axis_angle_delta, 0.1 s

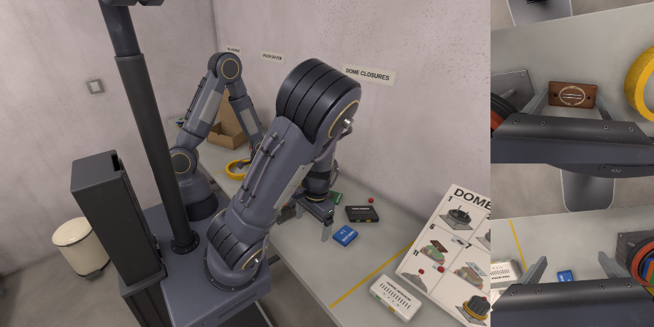R 326 -171 971, 0 0 -100, -1 100 0, 100. L 365 185 875, 0 0 -100, 23 97 0, 89. Base. Camera -82 -534 1548, 39 74 -54, 86 -50 -7

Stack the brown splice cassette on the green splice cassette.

right position: 0.0 0.0 0.0
left position: 0.0 -0.1 0.8; gripper: 7.9
base: 0.0 0.0 0.0
